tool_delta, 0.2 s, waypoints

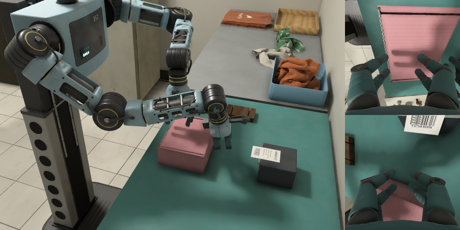R 175 680 867, 25 92 29, -8 32 -94, 24, tips 18 -21 131, 19 20 131, -19 18 130, -19 -21 130. L 24 648 951, 4 98 -18, 95 -9 -31, 58, tips 18 37 131, 19 -36 131, -19 -36 131, -19 36 131. Base. Camera 767, 0 55 83, 100 0 0

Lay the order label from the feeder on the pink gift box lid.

R519505481485517464492t500502500i500497500m500498499r500503500 L542547484500477498503t500501500i500498500m500499500r500502500 B500500500
